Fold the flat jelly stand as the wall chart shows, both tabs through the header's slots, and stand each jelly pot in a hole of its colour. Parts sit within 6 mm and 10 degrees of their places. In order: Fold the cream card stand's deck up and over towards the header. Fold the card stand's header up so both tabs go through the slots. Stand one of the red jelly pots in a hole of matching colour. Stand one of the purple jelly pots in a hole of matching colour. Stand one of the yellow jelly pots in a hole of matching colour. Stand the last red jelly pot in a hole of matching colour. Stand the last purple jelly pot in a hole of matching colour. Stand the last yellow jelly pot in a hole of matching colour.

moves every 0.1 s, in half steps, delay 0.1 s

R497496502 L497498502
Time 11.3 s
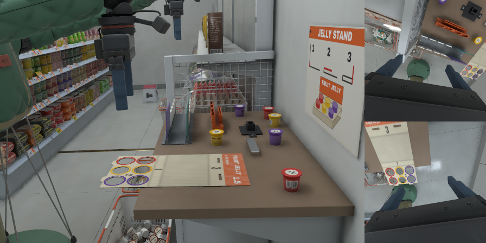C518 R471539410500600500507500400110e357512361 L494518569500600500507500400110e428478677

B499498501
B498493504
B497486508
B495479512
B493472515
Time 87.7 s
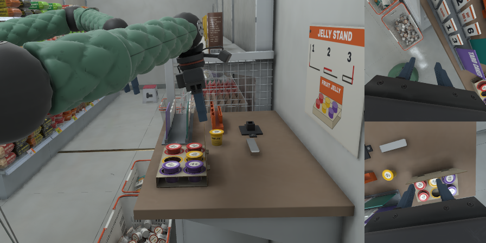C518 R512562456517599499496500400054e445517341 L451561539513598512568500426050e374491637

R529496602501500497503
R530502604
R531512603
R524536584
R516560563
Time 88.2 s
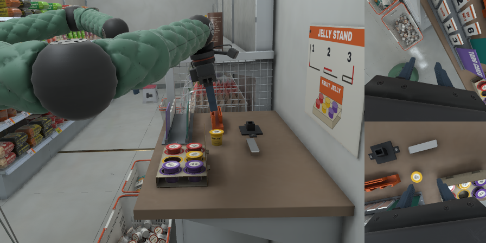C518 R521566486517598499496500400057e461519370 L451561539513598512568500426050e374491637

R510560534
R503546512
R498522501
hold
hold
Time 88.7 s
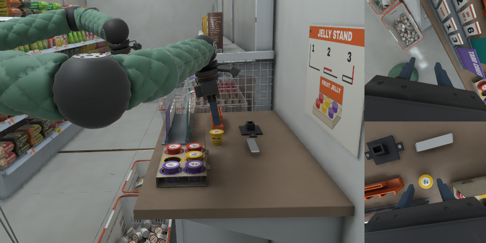C518 R523577490518598499496500400057e462524374 L451561539513598512568500426050e375491637

hold
hold
hold
hold
R497498499
hold
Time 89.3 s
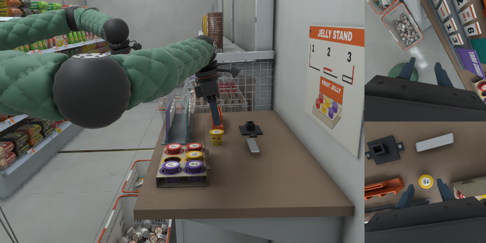C518 R523577490518598499496500400057e462524375 L451561539513598512568500426050e374491637

hold
hold
R496508500
R496520500
R496532500
R496536500500500500497
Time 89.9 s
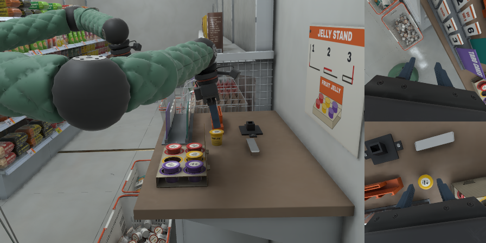C518 R523580490518598499496500400057e462526374 L451561539513598512568500426050e374491637

R497532502
R497520502
R497508502
hold
hold
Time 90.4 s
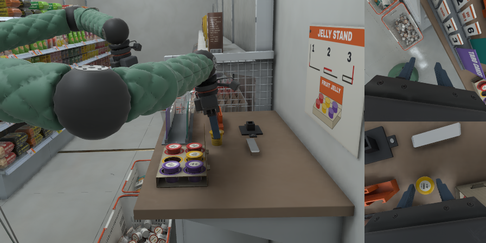C518 R522587490518598499496500400054e462528374 L451561539513598512568500426050e374491637

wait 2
R497496499500500500497
hold
R498496501500500500497
hold
R497496502500500500497
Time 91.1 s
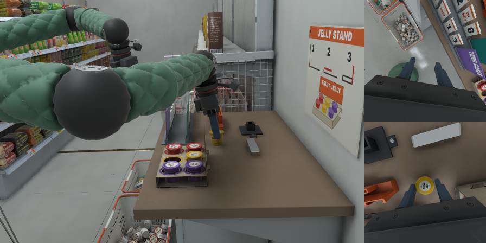C518 R522587490517598499496500400049e462528374 L451561539513598512568500426050e374491637

hold
R497496499500500500497
hold
R498496501500500500497
hold
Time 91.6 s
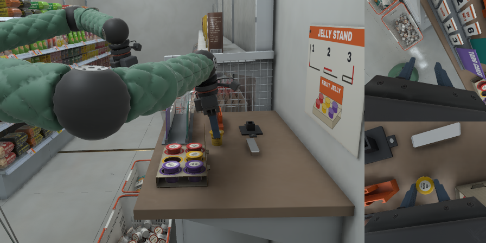C518 R522587490517599500496500400043e462528374 L451561539513598512568500426050e374491637

R497486502
R498468501
R497442499
R492416495
R484402486
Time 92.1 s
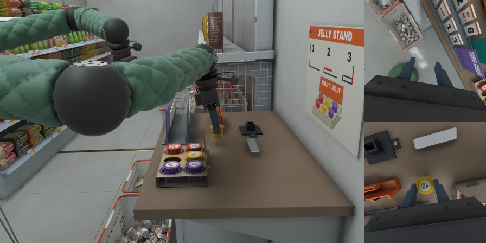C518 R522581490517599500496500400042e462526374 L451561539513598512568500426050e374491637

R477400474
R466412457
R453428440
R444450429
R437472421e466490430
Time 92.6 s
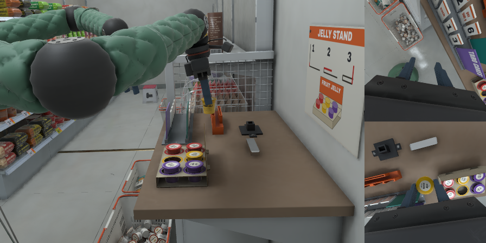C518 R515557481517598500496500400042e458517364 L451561539513598512568500426050e375491637

R435488418
R434496416
R436510420
R438528423
R449552437
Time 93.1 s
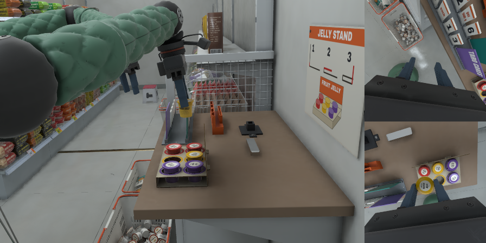C518 R498555458518598500496500400042e445516341 L451561539513598512568500426050e374491637

R464576454
R479576473
R490558492
R494534499e504510507
R496512500e505498504
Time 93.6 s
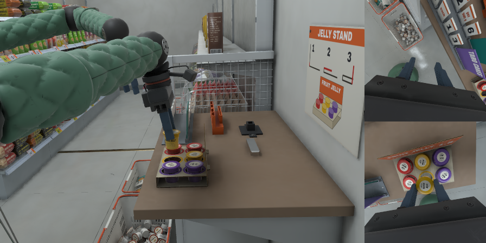C518 R490573448517599500496500400042e435522330 L451561539513598512568500426050e374491637

Re507500507
Le508504495
Re506506510
hold
hold
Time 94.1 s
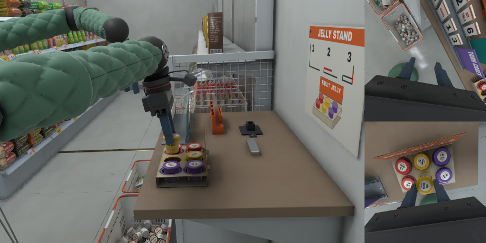C518 R490573447517598500496500400042e435520330 L451560539514598512568500426050e374490637

hold
hold
hold
R497494502
hold
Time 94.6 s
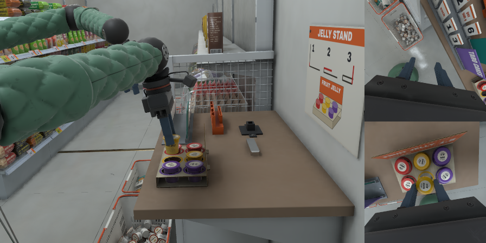C518 R490574447517599499496500400042e435521330 L451561539513598512568500426050e375490637

hold
hold
R497510502
R494526501
R496540500
R496546500
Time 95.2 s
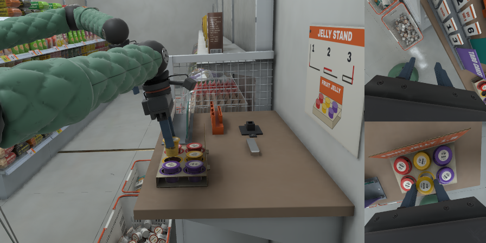C518 R489577448517599500496500400042e435522330 L451561539513598512568500426050e375490637

R497538502
R498526501499500498508
R497510499
hold
R498496501
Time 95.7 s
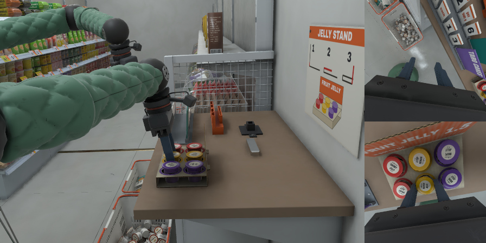C518 R489586448518598499496500400050e435525330 L451561539513598512568500426050e375490637

hold
hold
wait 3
R498498501
hold
hold
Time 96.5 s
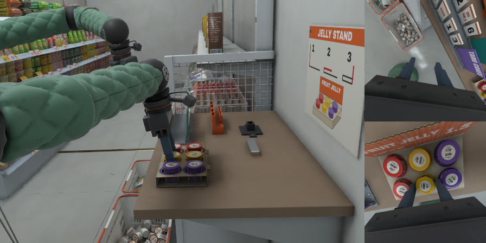C518 R489587448518598499496500400050e435525330 L451561539513598512568500426050e375490637

hold
R497482499
R497464499
R497444502
R497430502
R497418502e509476506
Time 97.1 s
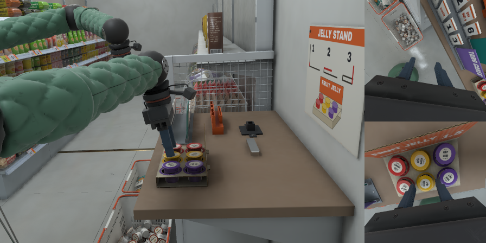C518 R489578448518598499496500400050e435523330 L451561539513598512568500426050e375490637

R498408501e510470508
R497410499
R496416500500500500530
R497436502
R498454501
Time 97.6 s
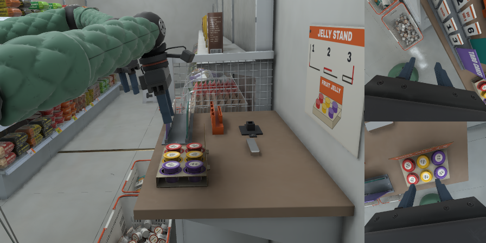C518 R489556447518598499496500400052e436516330 L451561539513598512568500426050e375490637

R498480501
hold
hold
hold
hold
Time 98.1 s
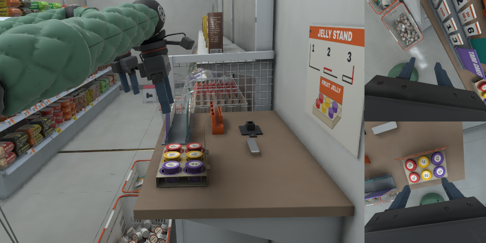C518 R489553447518598499496500400080e436515331 L451561539513598512568500426050e375490637

hold
hold
hold
hold
hold
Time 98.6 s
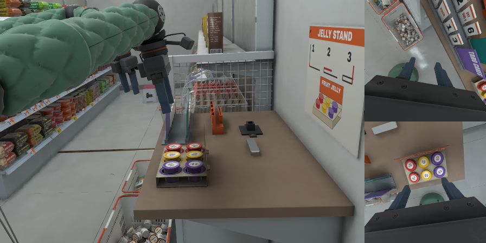C518 R489553448518598499496500400080e436515331 L451561539513598512568500426050e374490637

done
